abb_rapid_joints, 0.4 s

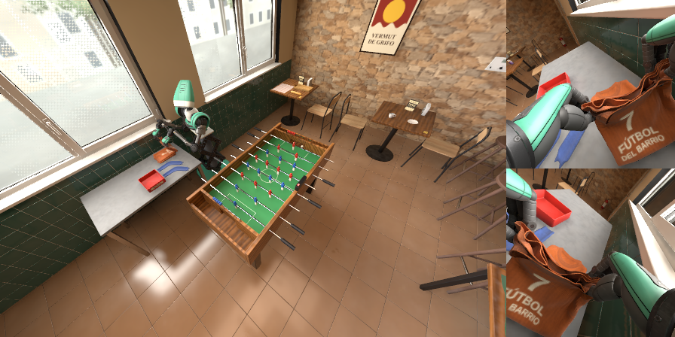R joints 7 12 10 130 26 -93 -6, 443 -238 190, 8 8 -99, 97 21 9, 0, tips 15 34 126, 25 49 125, 3 50 127, -13 47 121, -28 49 109. L joints 35 10 -57 118 0 -96 70, 415 -83 186, 9 -25 -96, -99 -8 -8, 0, tips 13 -45 123, 24 -55 127, 4 -44 124, -13 -47 122, -27 -49 109. Torso joints 305. Base. Camera 635 1816 1436, -41 -53 -74, -74 67 -6
T_ROB_R: MoveAbsJ [7.2,11.7,9.6,130.3,26.1,-93.2,-6.0], vmax, fine, tool0;
T_ROB_R: g_MoveTo 0.0;
T_ROB_R: Set_thumb [14.8,34.3,125.9];
T_ROB_R: Set_index [25.0,49.0,125.3];
T_ROB_R: Set_middle [2.6,49.6,127.0];
T_ROB_R: Set_ring [-12.6,47.1,121.5];
T_ROB_R: Set_little [-27.5,49.1,109.5];
T_ROB_L: MoveAbsJ [35.3,9.6,-57.3,117.9,0.2,-96.2,69.7], vmax, fine, tool0;
T_ROB_L: g_MoveTo 0.0;
T_ROB_L: Set_thumb [12.6,-44.7,123.2];
T_ROB_L: Set_index [23.7,-55.2,127.1];
T_ROB_L: Set_middle [3.8,-44.4,123.8];
T_ROB_L: Set_ring [-12.6,-46.6,122.0];
T_ROB_L: Set_little [-27.1,-49.2,108.7];
Set_torso [304.5];
Set_base [0.0,0.0,0.0];

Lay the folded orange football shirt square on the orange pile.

T_ROB_R: MoveAbsJ [9.6,14.0,7.3,127.2,26.2,-94.0,-3.9], vmax, fine, tool0;
T_ROB_R: Set_thumb [17.5,61.5,115.5];
T_ROB_R: Set_index [20.0,37.5,120.2];
T_ROB_R: Set_middle [5.1,40.8,121.8];
T_ROB_R: Set_ring [-12.5,47.4,121.1];
T_ROB_R: Set_little [-27.5,49.9,109.4];
T_ROB_L: MoveAbsJ [35.6,9.2,-55.6,115.8,2.6,-95.6,68.8], vmax, fine, tool0;
T_ROB_L: Set_thumb [21.3,-81.4,100.1];
T_ROB_L: Set_index [17.8,-24.9,112.2];
T_ROB_L: Set_middle [4.9,-36.7,118.8];
Set_base [0.2,0.0,0.0];
